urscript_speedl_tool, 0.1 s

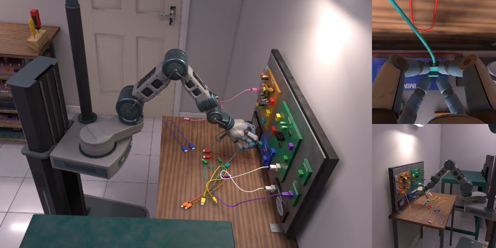R 404 959 1102, 80 60 4, 39 -57 73, 21, tips 0 -21 156, 21 0 156, 0 19 157, -20 0 157. Base. Camera 1068, 6 62 78, 100 -9 0

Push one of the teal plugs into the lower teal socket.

speedl(in_tool([-0.007, 0.009, 0.016, 0.00, 0.00, 0.00]), a=5)
rq_move(246)
set_thumb([0.000, 0.000, 0.000])
set_index([0.000, 0.000, 0.000])
set_middle([0.000, 0.000, 0.000])
set_ring([0.000, 0.000, 0.000])
set_base([0.000, 0.000, 0.00])
